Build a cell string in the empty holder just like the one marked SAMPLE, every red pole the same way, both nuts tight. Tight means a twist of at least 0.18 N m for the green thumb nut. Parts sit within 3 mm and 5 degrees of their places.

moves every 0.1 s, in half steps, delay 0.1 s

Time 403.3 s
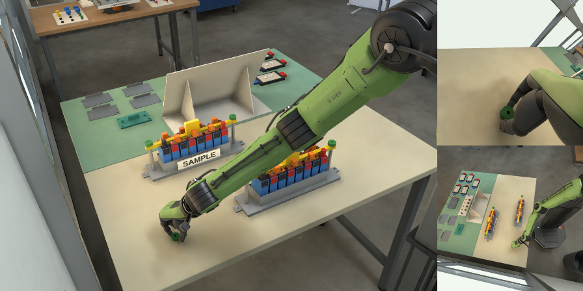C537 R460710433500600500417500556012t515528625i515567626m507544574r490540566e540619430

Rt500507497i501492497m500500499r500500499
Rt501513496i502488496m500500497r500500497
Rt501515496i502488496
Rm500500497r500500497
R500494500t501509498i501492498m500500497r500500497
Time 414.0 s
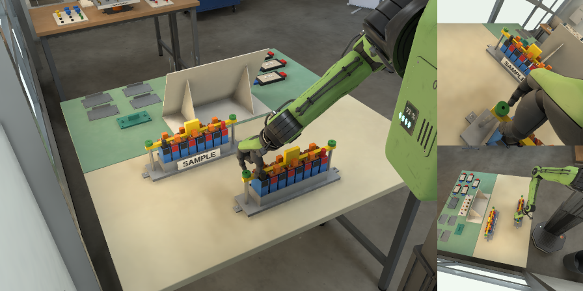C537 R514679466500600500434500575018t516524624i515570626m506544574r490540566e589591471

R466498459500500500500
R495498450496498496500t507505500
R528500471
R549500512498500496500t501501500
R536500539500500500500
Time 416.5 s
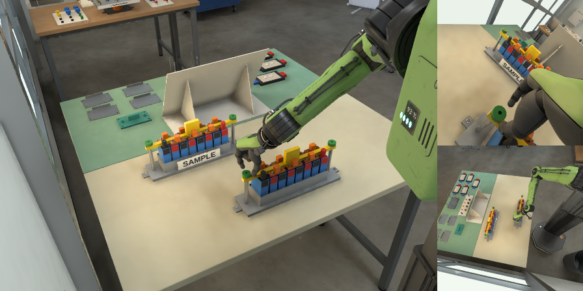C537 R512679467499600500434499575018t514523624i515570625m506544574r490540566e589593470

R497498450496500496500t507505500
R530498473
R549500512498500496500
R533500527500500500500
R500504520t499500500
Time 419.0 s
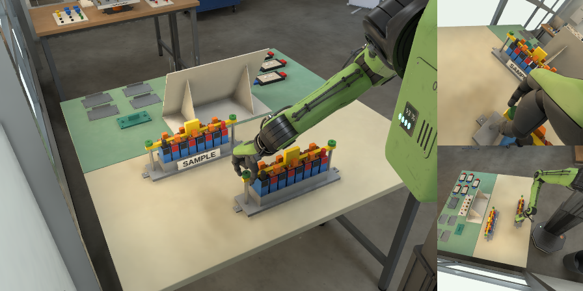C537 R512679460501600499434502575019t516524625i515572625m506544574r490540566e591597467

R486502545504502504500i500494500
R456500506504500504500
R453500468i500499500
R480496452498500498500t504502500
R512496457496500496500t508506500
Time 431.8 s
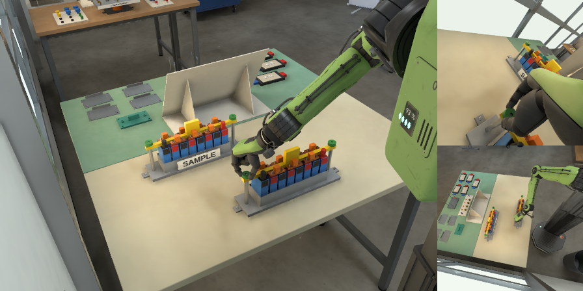C537 R511680462501600499416501554007t514531624i516562625m506544563r490542556e589590472

hold
hold
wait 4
R503500506502514500500t507536483i506467483r499501500
R503500508502528500500
R503500508502536500500
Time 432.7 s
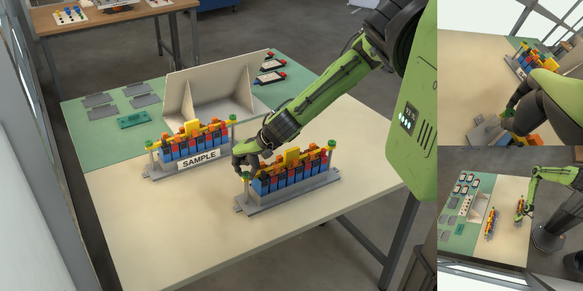C537 R511680462501600499420501559007t515531624i516562625m506545563r490543556e589591471

R503500506502536500500
R503500506502536500500
R503500508500532500500
R505498508500520500500
hold
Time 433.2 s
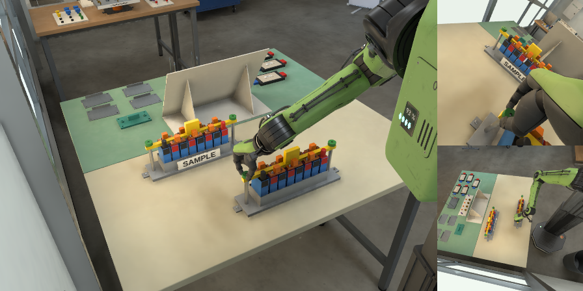C537 R511680463500600499441501580007t517531624i516561625m506545563r489543556e590599466

R505500506
R505500506502502500500
hold
Rt503537482
R505500506502504500500
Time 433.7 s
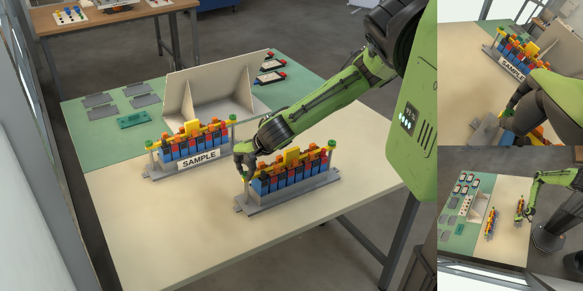C537 R511680463500600499442501582007t517531624i516561625m506545563r489543556e589600465

R505500506502514500500
R505500508502528500500
R505500508502534500500
R507500507502536500500
R507500507502536500500
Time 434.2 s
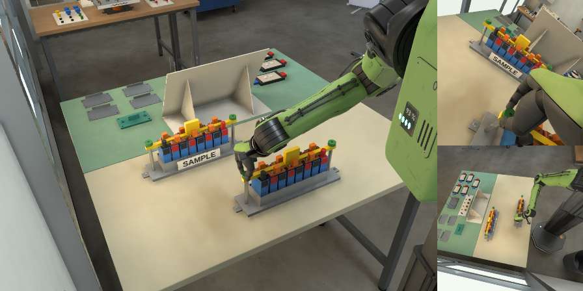C537 R511680463500600499459500591007t517531624i516561625m506545563r489543556e588604462

R507500507502534498500
R507500507502522498500
hold
hold
R509500507502512500500
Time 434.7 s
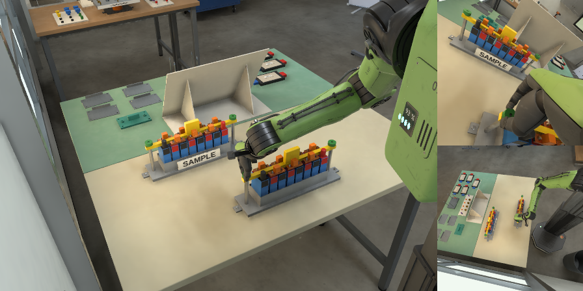C537 R510680463500600500477500597008t516530624i516561625m506545563r489543556e586610458

R509500507502522500500
R509500507502528500500
R511500507502526498500
R511500507502516498500
hold
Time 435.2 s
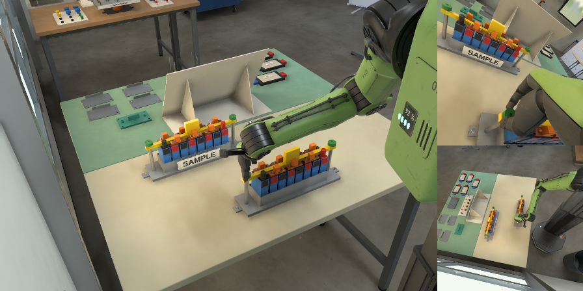C537 R510680463499600500494500600008t515530624i516561625m506545563r489543556e583613455

hold
R511500507502518500500
R511500507504530500500
R513500507504524498500
hold
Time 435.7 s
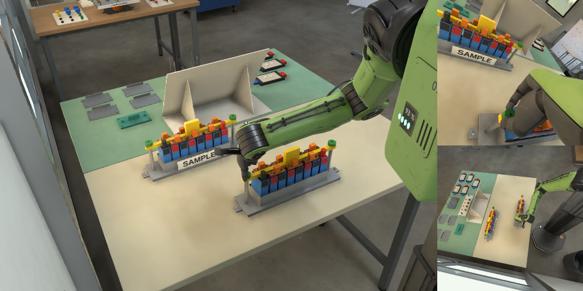C537 R510680464499600501508499600008t515530624i516560624m506545563r489543556e581615453

hold
R504498502500500500500
hold
hold
hold
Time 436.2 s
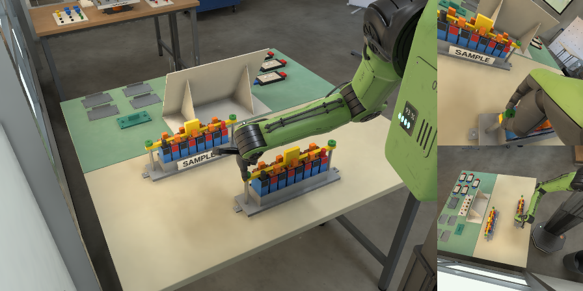C537 R510680464499600501509499600007t513530624i516560624m506545563r489543556e580616452

R502500500500500500500
hold
hold
hold
R502500500500500500500t509537482i506469484
hold
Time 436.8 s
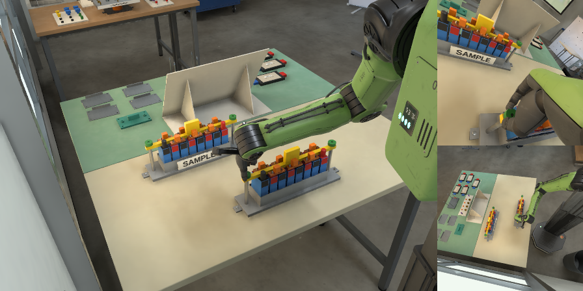C537 R510680463499600500509500600006t513531624i516560624m506545563r489543556e580616452

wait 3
Rt504521493i503482493
Rt500502500i500498500
Rt500499500i500501500
R502500500t500498500i500502500
Rt501497499i500503499
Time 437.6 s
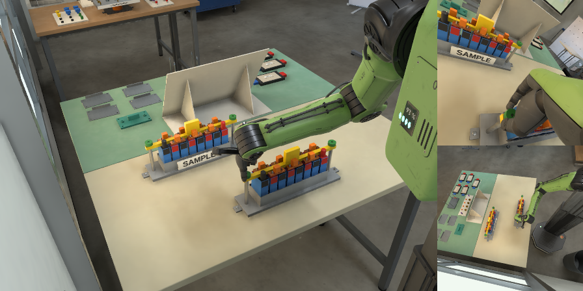C537 R510680463498600500508500600009t514529624i516562625m506545563r489543556e580616452

Rt501493500i500507500m500500502r500499502
Rt501493500i499510500m500499506r501498506
Ri499507501m500500506r501497507
Rt500498501i499502501m500500506r500498506
Rm500499505r500499504
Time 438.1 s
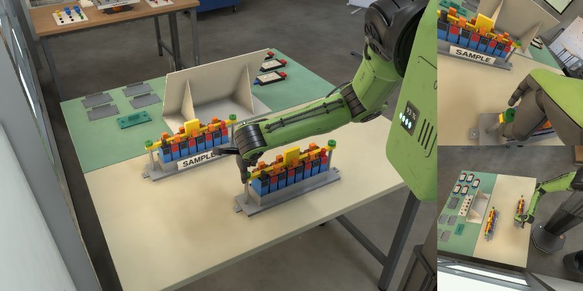C537 R510680463499600500509500600022t515522624i515573625m506544569r490540562e580616452

Rt500501500i500499500m500499504
Rm500500502r500500502
R504498502500496498500m500500502
R511498505502490498500
R513500507502480498500
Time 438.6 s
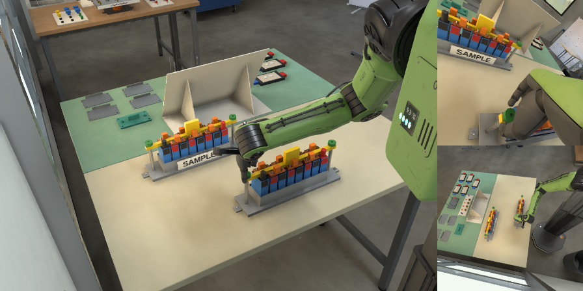C537 R510680464499600501506499600020t515522624i515572625m507543574r490540566e580616452

R510502503500470498500
R504500500498466500500
R502500500498466500500
R500500500500466500500
R500500498500466500500
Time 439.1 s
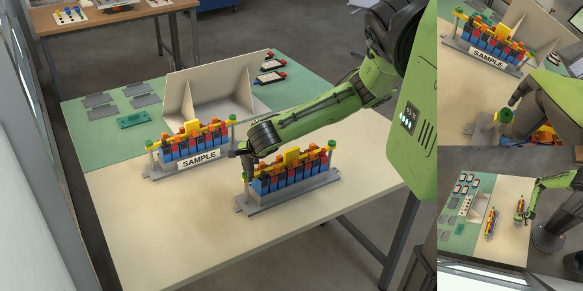C537 R512680465500600500478500598020t515522624i515572625m507543574r490540566e586610458

R500500498500466500500
R502500498500466500500
R502500498500466500500
R502500498500466500500
R502500498500466498500
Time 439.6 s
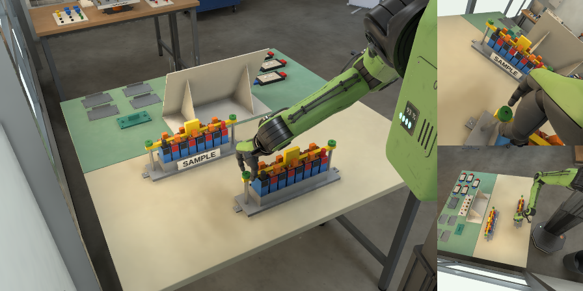C537 R512680464501600500449500586020t515522624i515572625m507543574r490540566e589602464

R502500500500466498500
R502502500500466500500
R502500500498466500500
R502500498500468500500
R500500498500474498500
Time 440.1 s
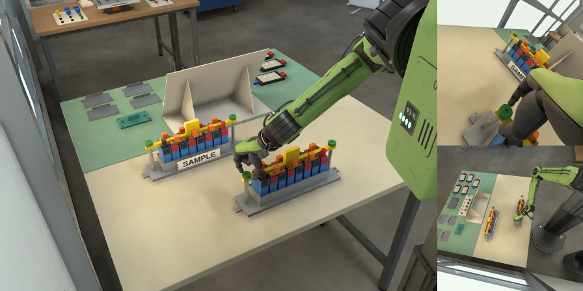C537 R513680464502600500424501565020t515522624i515572625m507543574r490540566e590593470

R500500498500482500500
hold
R502500500500498500500
hold
hold
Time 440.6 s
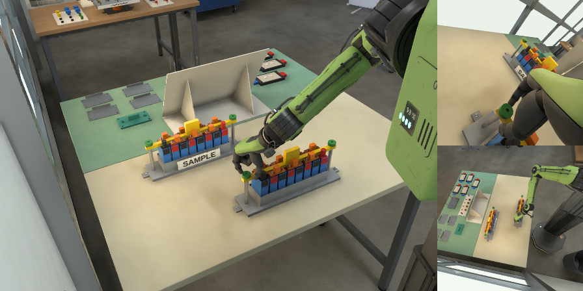C537 R513680464502600500417502556020t515522624i515572625m507543574r490540566e589589473

R500500500
hold
R500500502
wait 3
R495500494t500504500i500495500
R491498491500500502500
R491498493t500504500i500494500
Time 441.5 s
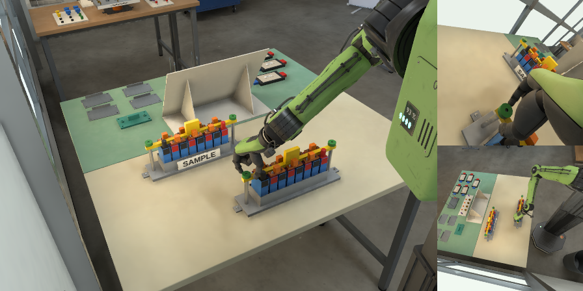C537 R513681464502600500417502556019t515523624i515571626m507543574r490540566e589589472

Rt500504500i500494500
Ri500494500
Rt500504500i500499499
Rt501512497i502485495m500500498r500500499
R500500500500502500500t503526490i505472488m500500497r500500497
R500500500500516500500t505537483i508462481m500500497
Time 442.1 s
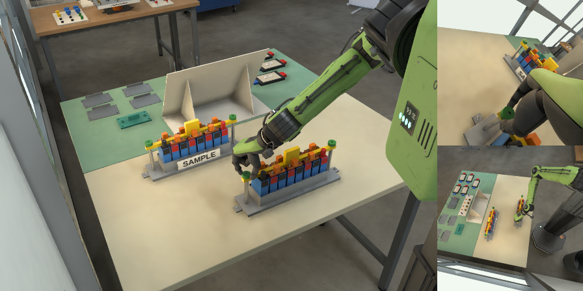C537 R512680463502600500417501556011t515528624i515565625m507543574r490540566e589590472

R500500498500530500500m500500497r500500497
R500500498500536500500t504533486i504467484m500500497r500500497
R502500502502534500500t504533485i506467483m500500497
R504498502502522500500t505535484i506466482m500500497r500500497
Rm500500497
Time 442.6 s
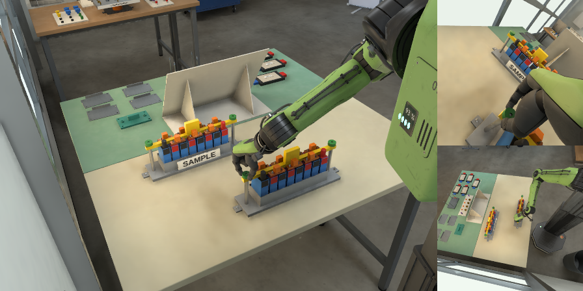C537 R511680463501600500433501574007t514530624i517561625m507543569r490540561e590597467

R504500504m500500497r500501497
R506500503
R506500503500504500500t508536483m500500497r500501498
R507500505502518500500
R507500505502528498500
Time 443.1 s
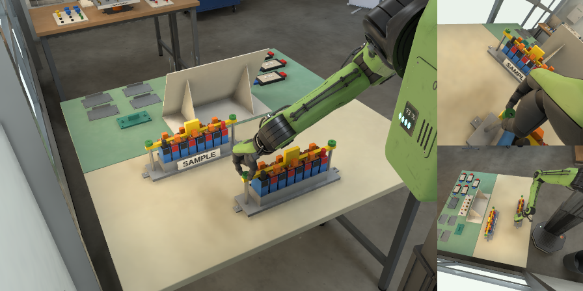C537 R511680463501600500436501577007t513530624i517561625m507544565r490541557e590599466

R507500505502522498500i505467483m500502499r500502499
R509500505
hold
Rt511536483
R509500505500504500500
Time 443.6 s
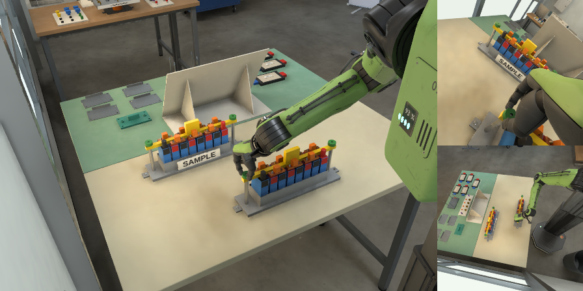C537 R510680463501600500447501585008t512530624i517561625m507545562r490543556e589602463

R509500507502516500500
R511498507502528498500
R511500505502522498500
R509500505
hold
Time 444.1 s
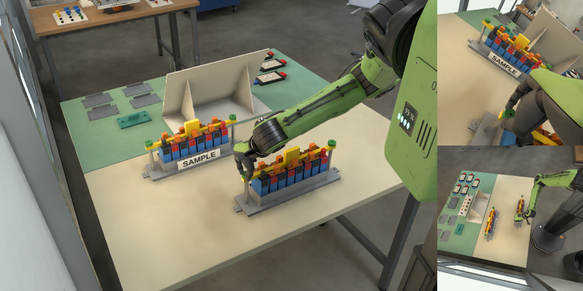C537 R510680463501600500458501591008t514530624i517561625m507545562r490543556e588605461

hold
R511500507502518500500
R511500507502532500500t510537482i505468483
R511500505502524498500
R511500505502510498500
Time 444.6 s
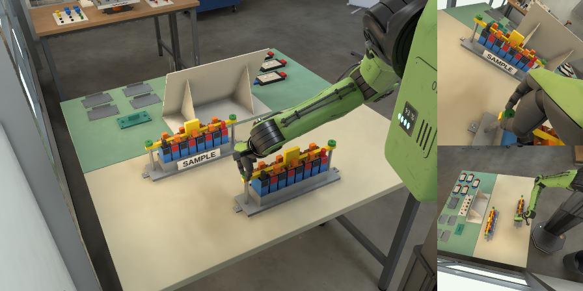C537 R510680463500600500468500595008t515530624i517560625m507545562r490543556e587608459

hold
hold
R512500505502518498500
R512500505502532498500
R512500505502524498500
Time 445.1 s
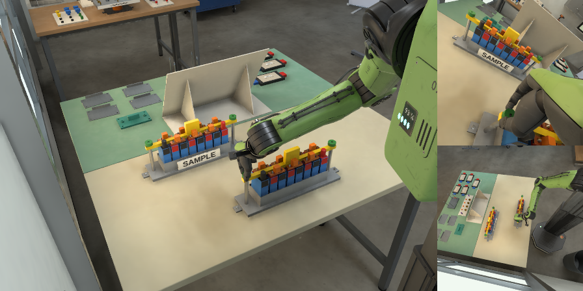C537 R510680463501600500476500597008t517530624i517560625m507545562r490543556e586610458

R512498505502510498500
hold
Rt507537482i505469484
R504498500500500500500
hold
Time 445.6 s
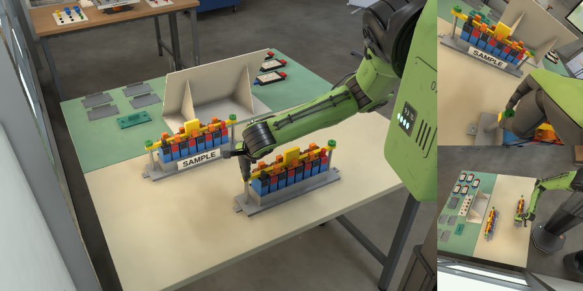C537 R510680463501600500485500599008t517529624i517560625m507545562r490543556e584612456

hold
hold
R502500500500500500500
hold
hold
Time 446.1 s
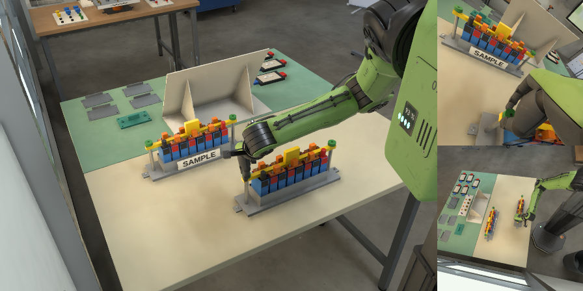C537 R510680463500600500484500599008t516530624i517560625m507545562r490543556e584612456

hold
R500500500500500500500
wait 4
Rt506521492i502482493
Rt500502500i500498500
Rt500499500i500501500
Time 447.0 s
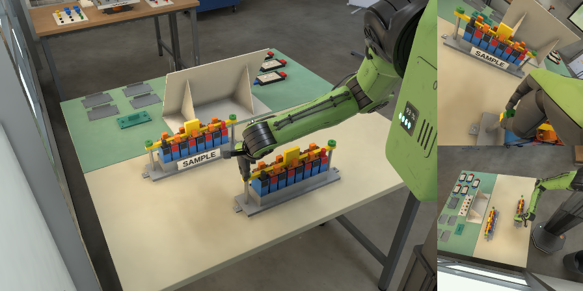C537 R510680463500600499484501599007t515531623i517560625m507545562r490543556e584612456

Rt499498500i500502500
Rt500497499i500503499
R502500500t500493500i500507500m500499502r500499502
Ri499510500m500498506r500499505
Rt500496501i499506501m500498507r500499505
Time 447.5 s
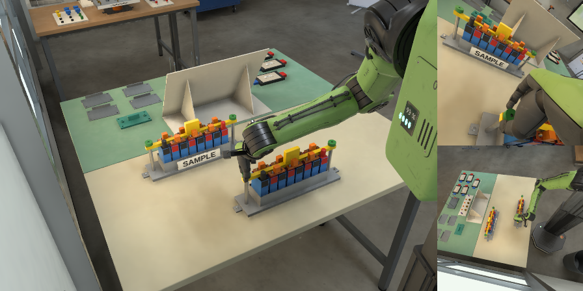C537 R510680463500600500484501599015t515525624i517565625m507545563r490543556e584612456

Rt500499500m500499507r500499505
Ri499500500m499500505r500499505
Rt500501500m499500504r500499504
hold
Rr500499501
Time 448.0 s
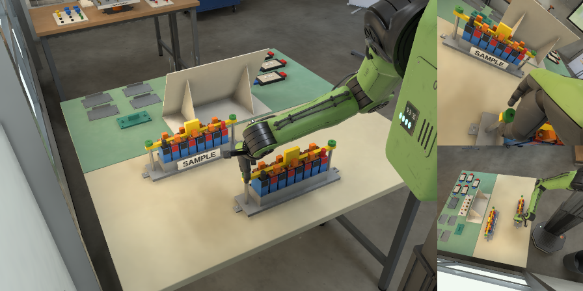C537 R510680463500600500484501599020t515522624i515571625m506543573r490541565e584612456

R504494502502502500500
R510484503504504500500
R512466505508504499500
R508444501510502499500
R504436498510494501500
